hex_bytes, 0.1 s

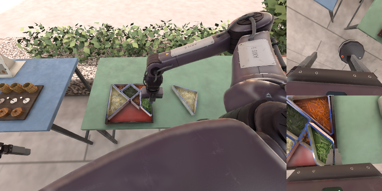R 47 595 330, 0 100 0, 100 0 2, 3. L -472 446 14, 0 100 0, 91 0 42, 110. Base. Head -25 58. Camera 679, 0 85 53, 100 0 0

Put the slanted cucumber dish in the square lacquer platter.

7FC80685C800800800FFF800800800800800800000800800800800800
